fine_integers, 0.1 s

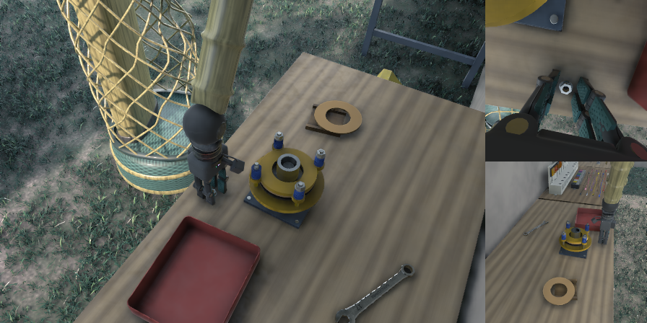R 448 -742 21, 0 1 -100, -46 -89 -1, 32. Camera 627 -1288 815, -12 63 -77, 98 18 0
44759,-74237,2067,-30381,7487,73,3168

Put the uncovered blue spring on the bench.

44712,-74228,2381,-30400,7561,47,3169
